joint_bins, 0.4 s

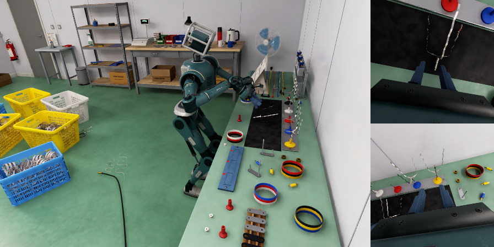R joints 70 76 -56 127 53 -68 53, 511 -315 272, 82 0 -57, 0 -100 0, 35. L joints 57 14 -62 104 37 -106 69, 477 18 97, 40 -1 -92, 1 -100 1, 35. Torso joints 361. Base. Camera 579 -1750 887, -32 82 -47, 94 34 -6

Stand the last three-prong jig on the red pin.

128 128 128 128 128 127 128 81 155 113 118 80 182 133 127 81 127 128 128 128
